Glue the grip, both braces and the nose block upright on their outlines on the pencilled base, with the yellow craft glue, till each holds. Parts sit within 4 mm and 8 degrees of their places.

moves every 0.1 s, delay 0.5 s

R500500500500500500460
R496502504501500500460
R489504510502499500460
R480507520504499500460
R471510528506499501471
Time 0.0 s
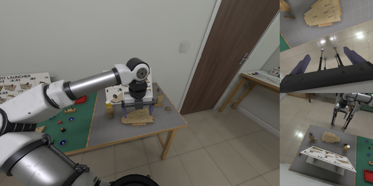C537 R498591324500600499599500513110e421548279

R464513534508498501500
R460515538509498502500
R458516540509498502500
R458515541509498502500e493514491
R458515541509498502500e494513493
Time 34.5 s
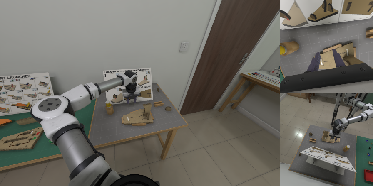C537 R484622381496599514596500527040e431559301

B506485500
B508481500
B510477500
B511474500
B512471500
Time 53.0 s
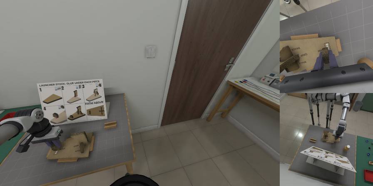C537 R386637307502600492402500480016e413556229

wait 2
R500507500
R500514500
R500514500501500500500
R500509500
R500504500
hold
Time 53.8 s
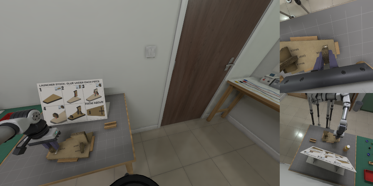C537 R385637306502600491403500477016e413556228

hold
hold
hold
hold
hold
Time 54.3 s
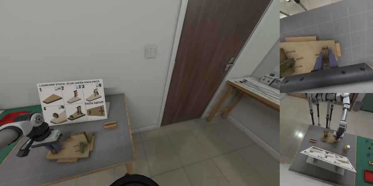C537 R385642306502600491403500477016e412558228

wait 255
R500502500
R500500500
R500499500
R500497500
hold
hold
hold
hold
hold
hold
hold
R501502500
R501503500500500500528
R500502500
hold
hold
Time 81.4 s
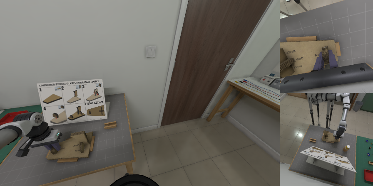C537 R385641306502600492403500477016e412557228

hold
hold
hold
hold
R500491500
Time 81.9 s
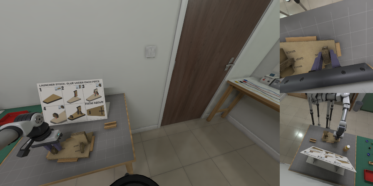C537 R385642306502600492403500477031e412558228

R500480500
R500468500
R501460499500500500540e505488495
R502455494500500500540e504495489
R502456488500500499540e504498485
R503462485499500499540e506493485
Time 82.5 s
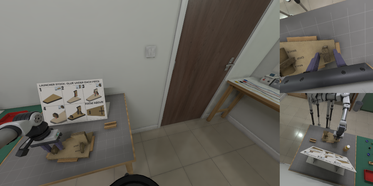C537 R385639306502600492403500477044e412557228

R503470486499500500540e507491487
R503480489500500500540e505495490
R502487492500500500529e502500494
R501494496
hold
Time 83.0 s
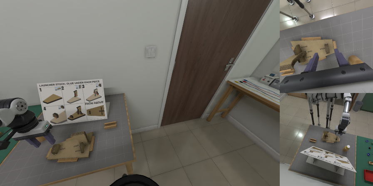C537 R386618303502600492403500477059e415552223

hold
R500500500
hold
hold
hold
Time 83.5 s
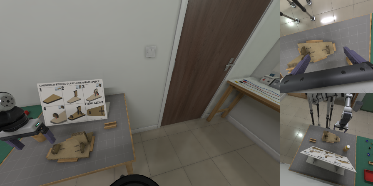C537 R387609298502600492403500477110e417550218

hold
hold
hold
hold
hold
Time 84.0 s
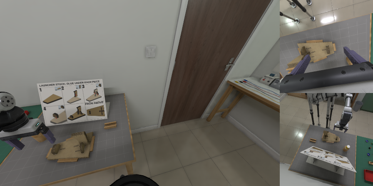C537 R387609298502600491403500477110e417550218

hold
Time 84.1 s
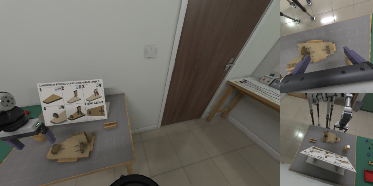C537 R387610298502600491403500477110e417550218

hold
hold
hold
hold
hold
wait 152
done
